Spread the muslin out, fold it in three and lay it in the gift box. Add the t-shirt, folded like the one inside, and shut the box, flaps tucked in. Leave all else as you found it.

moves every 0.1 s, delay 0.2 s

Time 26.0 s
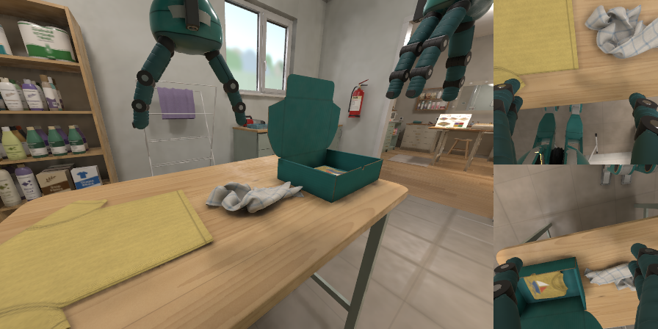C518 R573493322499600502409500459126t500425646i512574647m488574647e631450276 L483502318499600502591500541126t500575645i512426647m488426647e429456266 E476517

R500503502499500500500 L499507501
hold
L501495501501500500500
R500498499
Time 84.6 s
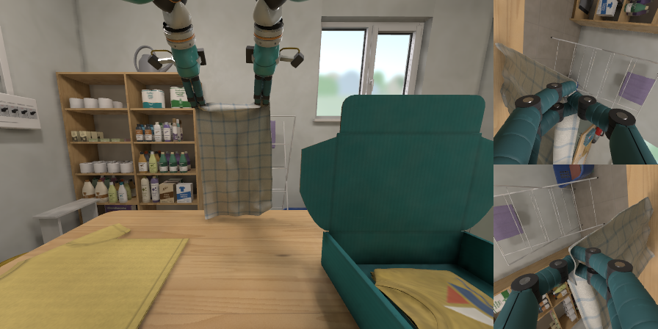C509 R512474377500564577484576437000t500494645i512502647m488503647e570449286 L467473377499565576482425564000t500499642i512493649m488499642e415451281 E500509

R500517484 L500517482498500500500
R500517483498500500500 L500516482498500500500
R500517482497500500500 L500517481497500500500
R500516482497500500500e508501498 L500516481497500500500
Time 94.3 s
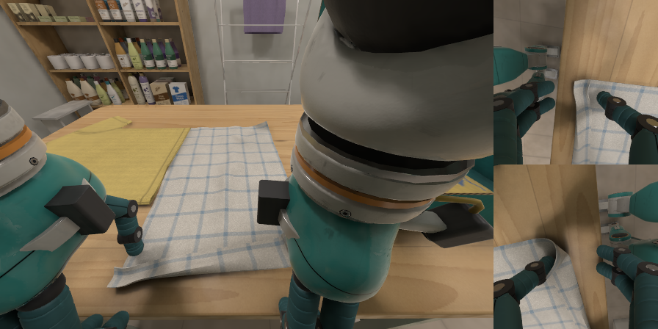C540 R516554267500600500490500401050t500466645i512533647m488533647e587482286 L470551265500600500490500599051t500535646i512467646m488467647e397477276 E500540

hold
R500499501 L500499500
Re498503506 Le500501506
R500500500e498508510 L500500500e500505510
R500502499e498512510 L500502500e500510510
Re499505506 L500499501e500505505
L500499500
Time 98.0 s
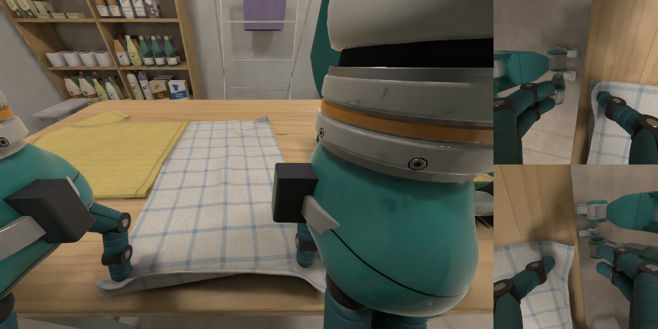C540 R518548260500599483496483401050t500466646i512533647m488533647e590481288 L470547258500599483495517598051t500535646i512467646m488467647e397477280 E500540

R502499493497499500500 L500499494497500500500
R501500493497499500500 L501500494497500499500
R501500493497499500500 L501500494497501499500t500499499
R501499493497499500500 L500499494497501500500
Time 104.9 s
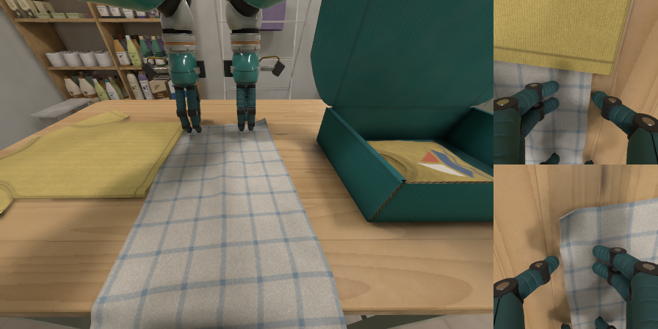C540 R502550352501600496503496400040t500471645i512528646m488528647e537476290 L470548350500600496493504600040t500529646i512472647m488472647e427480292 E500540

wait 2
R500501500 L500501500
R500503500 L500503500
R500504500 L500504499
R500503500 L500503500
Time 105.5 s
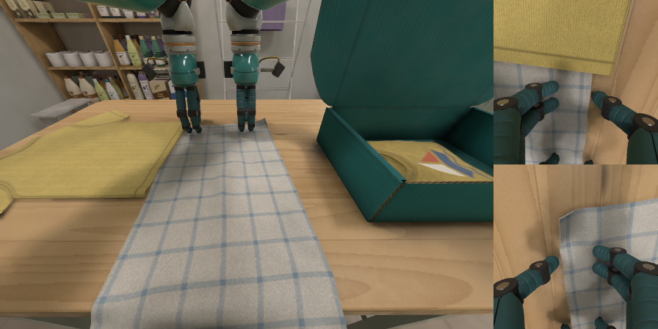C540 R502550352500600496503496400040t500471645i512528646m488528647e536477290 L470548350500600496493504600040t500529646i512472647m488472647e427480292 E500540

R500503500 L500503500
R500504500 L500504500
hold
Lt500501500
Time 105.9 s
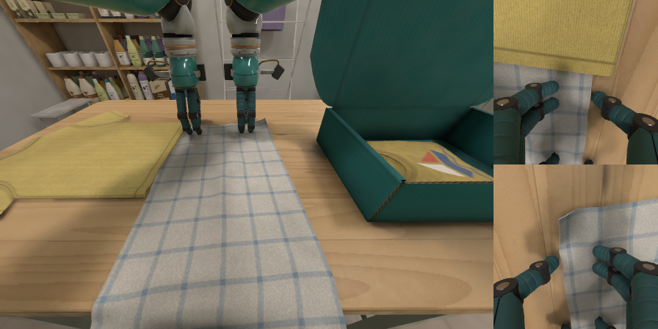C540 R502551352500600496503496400040t500471645i512528646m488528647e535477290 L470549350500600496493504600039t500528645i512472647m488472647e427481292 E500540

hold
hold
Rm500500499 Lt500502501
R500504499t500498501 L500504499
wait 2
Rt500507501i500492500m500492500 L500504500t500493501i500508500m500509500
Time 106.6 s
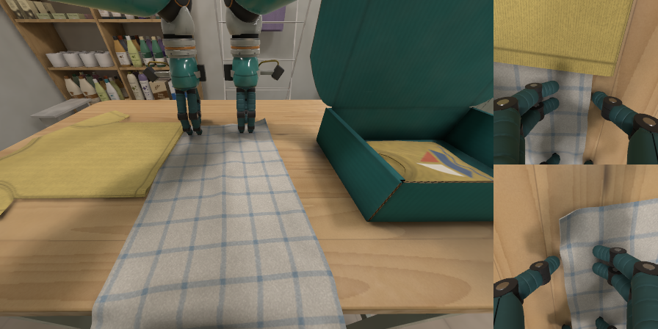C540 R502551353501600497503497400039t500472645i512528646m488528646e534477290 L470549350500600497493503600040t500529645i512472647m488472647e427481292 E500540

Rt500511500i500488500m500489500 Lt500489500i500512500m500512500
Rt500511500i500488500m500489500 Lt500488500i500512500m500512500
Rt500504499i500498500m500499500 Lt500495499i500502499m500503499
Rt500510497i500494498m500494498 Lt500489496i500507497m500508497
Rt500518494i500489496m500488496 Lt500482493i500512495m500513495
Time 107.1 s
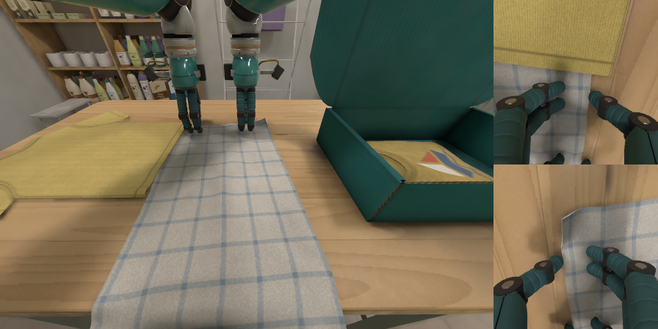C540 R502551353500600497503497400024t500478646i512519647m488519646e535477289 L470549351501600497493503600024t500523646i512481647m488481647e427481292 E500540

Rt500522491i500485494m500484494 Lt500478491i500516495m500516494
Rt500516493i500488495 Lt500485494
Rt500509497i500491498m500492498 Li500508498m500509498
Rt500504499i500495499m500495499 Lt500493498i500506499m500507499
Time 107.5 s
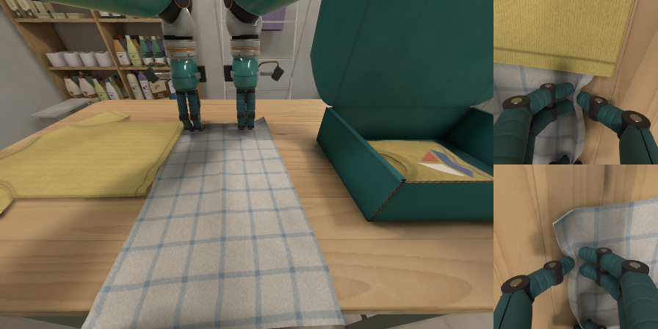C540 R502552352501600496503496400005t500490642i512511644m488512644e534478289 L470550350500600496493504600003t500510641i512489643m488490643e427481292 E500540

Rt500502500i500497500m500497500 Lt500495499i500504499m500505499
Rt500500501i500498500m500498500 Lt500497500i500502500m500503500
Rt500498502i500500501m500500501 Lt500499500i500501500m500502500
Rt500497502i500501501m500501501 Lt500501501i500500501m500500501
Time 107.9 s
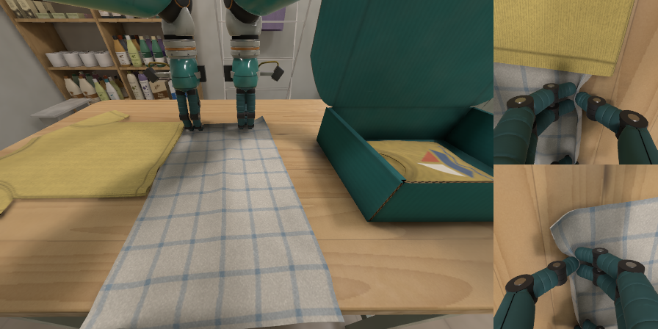C540 R502552352500600496503496400000t500494641i512507644m488508644e534478289 L470550350500600496493504600000t500508642i512492644m488492645e427481292 E500540

Rt500497502i500502501m500502501 Lt500502502i500499501
Rt500497502m500502502 Lt500502502i500498501m500499501
Rt500497502i500503502m500503502 Lt500502501
Rt500497502 Lt500502501
Li500499501
Lm500498501
Lt500503501
Rt500502500i500498500m500498500 Lt500498500i500502500m500502500
Rt500509496i500493497m500493497 L500503500t500491496i500507497m500507497
Rt500516492i500487495m500488495 Lt500484493i500512495m500512495
Rt500516491i500487494m500487494 Lt500483491i500513494m500513494
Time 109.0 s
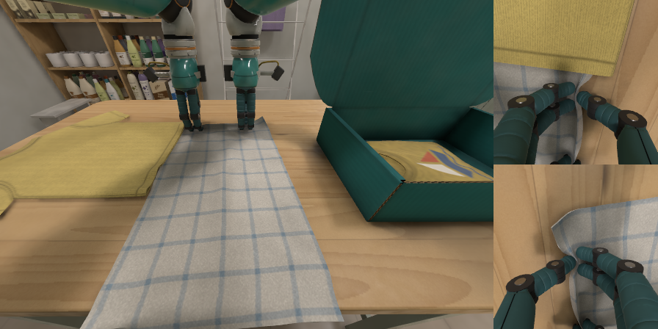C540 R502552352500600496503496400000t500492644i512508645m488508645e534478289 L470550350500600496493504600000t500509644i512492645m488492645e427481292 E500540

Rt500515492m500488495
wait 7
R500500501 L500501500
R501498501501501499500 L500499500501501500500
R501495500502502498500 L501496500
R503494500502503497500 L502494500502501500500
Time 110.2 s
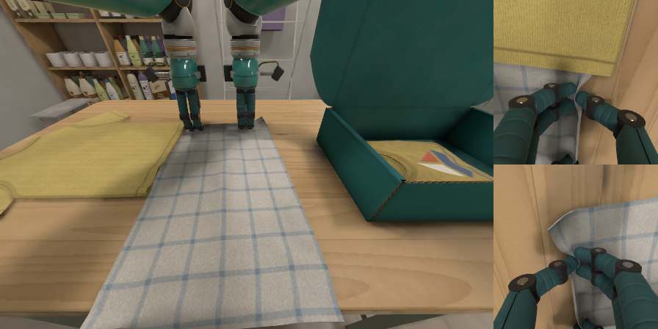C540 R502552352500600496503496400000t500495643i512506644m488506644e534478289 L470550350500600496493504600000t500508643i512492645m488493645e427481292 E500540

R504495499502505496500 L503494500502502500500
R504496497502507496500 L503496499501502500500
R505497497501508497500 L503497499501502500500
R505498498501508497500 L504498500
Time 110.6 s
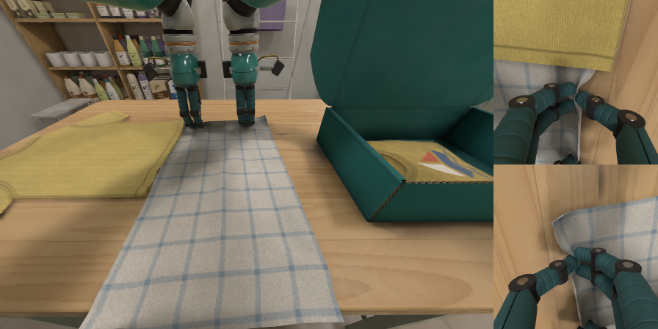C540 R502549352505600499499499400000t500495643i512506644m488506645e539476291 L471547350500600499496501600000t500508643i512492645m488492645e426480292 E500540

R505499498501508497500 L505499500500501500500
R506499497501508497500 L505499499500501500500
R507499497501508497500 L505499499500501500500
R506498497501508497500 L505498499500501500500
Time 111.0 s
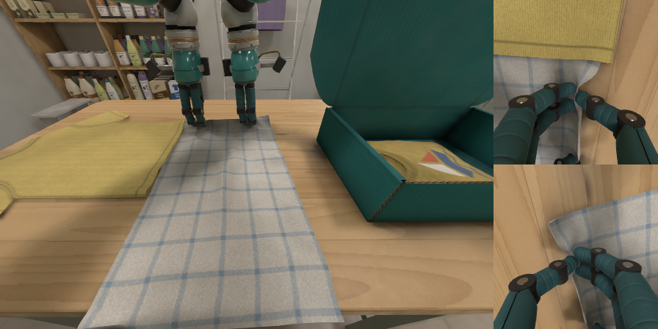C540 R504548351509600500487501401000t500495643i512506644m488506645e543475292 L473546350501600500498500600000t500508643i512492645m488493645e427479292 E500540

R506498497500508498500 L505498498500501500500
R506498496500507498500 L505498498500501500500
R505499497500506499500 L504499499
R504500499 L503500499
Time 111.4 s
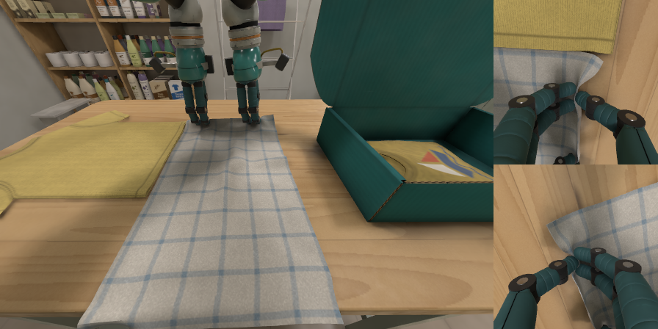C540 R507547350513599500475503403000t500495643i512506644m488506645e546474293 L476545349501600500499500600000t500508643i512492645m488493645e428479292 E500540

R502500499500502500500
hold
hold
R501501500
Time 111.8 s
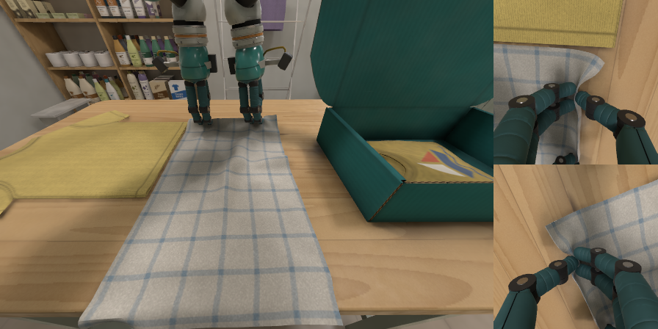C540 R508547349514599500469504405000t500495643i512506644m488506645e548474293 L477545349501600500500500600000t500508643i512492645m488493645e428479292 E500540

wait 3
R500499501 L499499501
R500497503 L499497502
R500495504 L499495503
R500494504 L499494503
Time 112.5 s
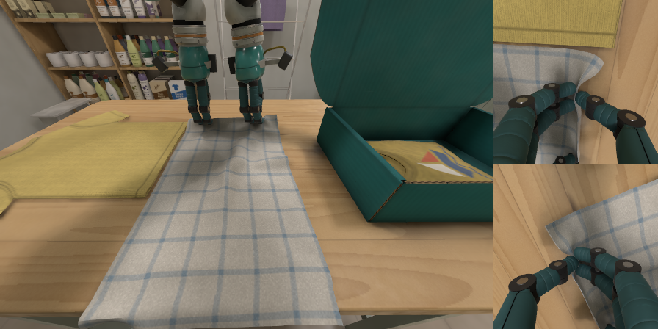C540 R508546349514599500469504405000t500495643i512506644m488506645e548474294 L477544349501600500500500600000t500508643i512492645m488493645e428479292 E500540

R500494504 L499494503
R500494505 L499494503
R499493505 L500494503
R499493505 L499494503
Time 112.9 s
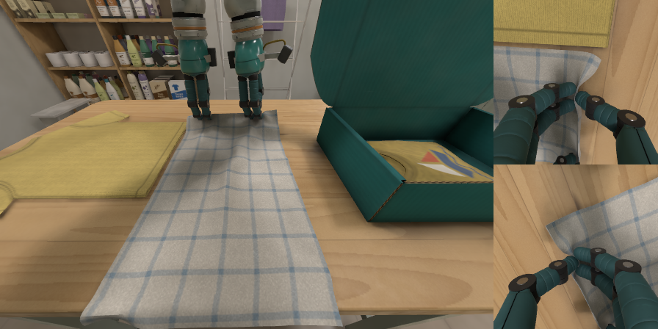C540 R508544351514599499469504405000t500495643i512506644m488506645e546472293 L477542350501600500500500600000t500508643i512492645m488493645e429477293 E500540

R500495504 L499495503
L500497502
R500499501 L500498501
hold
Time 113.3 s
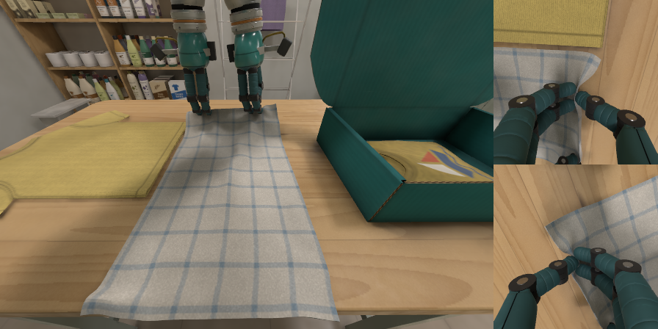C540 R508541352514599500469504405000t500495643i512506644m488506645e543471293 L477540351501600500500500600000t500508643i512492645m488493645e430476293 E500540

hold
hold
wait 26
R501497498 L500498498
R501494496500502500500 L500495496
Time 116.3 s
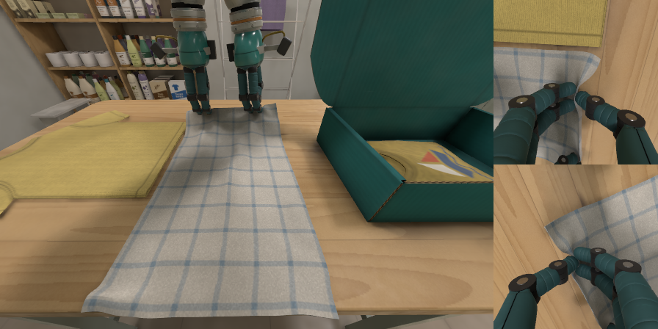C540 R508541353514599500469504405000t500495643i512506644m488506645e542471293 L477539352501600500500500600000t500508643i512492645m488493645e430476293 E500540

R501491494501503500500 L500491494
R500490492501504500500 L499490492
R500490491500504500500 L499490490
R500491490500503500500 L499491489
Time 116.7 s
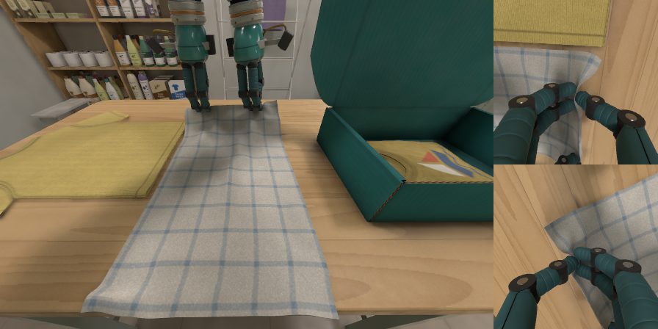C540 R508538351514599500467505406000t500495643i512506644m488506645e546470294 L477537350501600500500500600000t500508643i512492645m488493645e428475293 E500540

R501492488 L500493489
R501493487 L500494488
R501494487 L500495487
R500495487 L499495487
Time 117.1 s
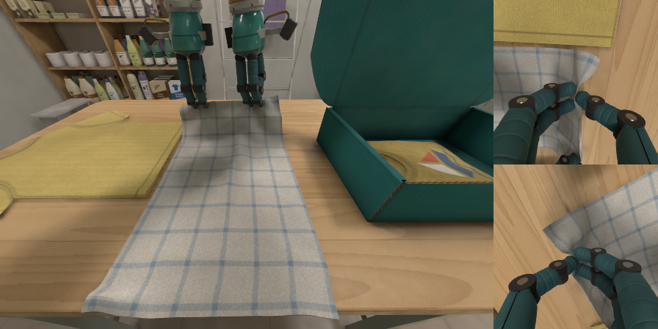C540 R508535346514599500463505407000t500495643i512506644m488506645e553467295 L477533345501600500500500600000t500508643i512492645m488493645e424473292 E500540

R500496487 L499496487
R501497486 L499497487
R501497486 L500497486
R501498486 L500498486
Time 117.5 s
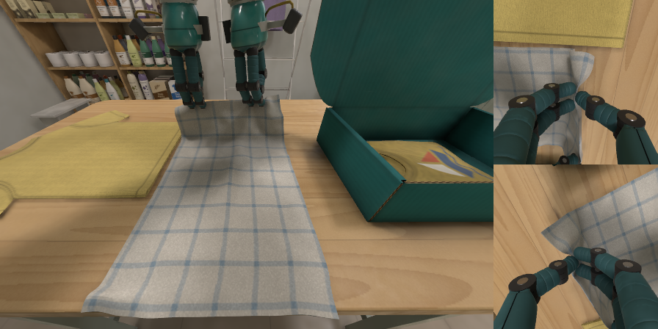C540 R508532340514599500463505407000t500495643i512506644m488506645e558465295 L477531339501600500500500600000t500508643i512492645m488493645e420472291 E500540

R501499486 L499499486
R501500485 L500499486
R501500486500499500500 L500500486
R501501486500497500500 L500501486500500500500
